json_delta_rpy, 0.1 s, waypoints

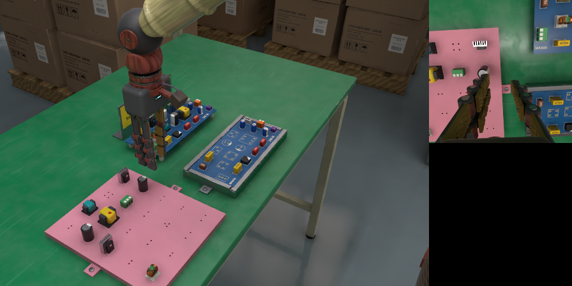R 740 234 99, -1 -1 -100, 17 -99 1, 35. Camera 169 679 659, 53 -60 -60, -74 -67 1

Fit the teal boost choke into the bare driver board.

{"arm": {"position": {"x": 15.8, "y": 64.6, "z": -1.3}, "rotation": {"roll": 0.6, "pitch": -0.4, "yaw": 0.7}}}
